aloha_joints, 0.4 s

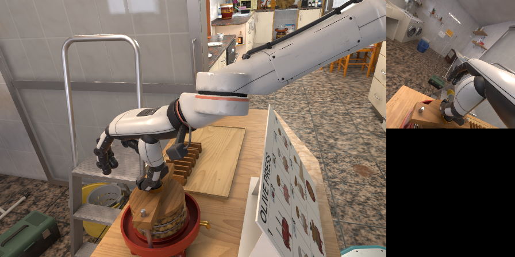R joints -37 45 64 -70 41 65, 816 439 213, 34 1 -94, 94 2 35, 72, tips 22 18 176, 34 112 178, 9 112 178, -14 57 94, -30 55 85. Torso joints 557. Base. Camera 481 781 555, 39 -79 -47, -91 -40 -7
[-0.649, 0.789, 1.110, -1.218, 0.708, 1.136, 0.53, 0.022, 0.018, 0.176, 0.034, 0.112, 0.178, 0.009, 0.112, 0.178, -0.014, 0.057, 0.094, -0.030, 0.055, 0.085, 0.557, 0.000, 0.000, 0.000]

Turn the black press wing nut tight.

[-0.637, 0.813, 1.072, -1.200, 0.703, 1.112, 0.43, 0.022, 0.026, 0.176, 0.034, 0.112, 0.178, 0.009, 0.112, 0.178, -0.014, 0.057, 0.093, -0.030, 0.056, 0.084, 0.557, 0.000, 0.000, 0.000]
